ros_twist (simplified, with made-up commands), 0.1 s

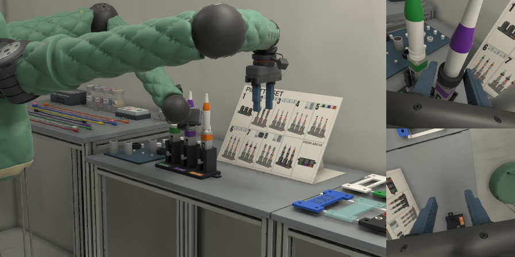R 727 -466 274, 0 0 -100, -100 -7 0, 46. L 753 -106 170, 74 56 -37, 60 -80 -1, 44. Camera -621 -1730 591, 64 74 -20, 76 -65 0

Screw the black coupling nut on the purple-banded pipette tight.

right_twist: {linear: {x: -0.008, y: -0.003, z: 0.005}, angular: {x: 0.00, y: 0.00, z: 0.00}}
right_gripper: {position: 0.046}
left_twist: {linear: {x: -0.002, y: -0.009, z: 0.003}, angular: {x: -0.01, y: -0.03, z: 0.08}}
left_gripper: {position: 0.031}
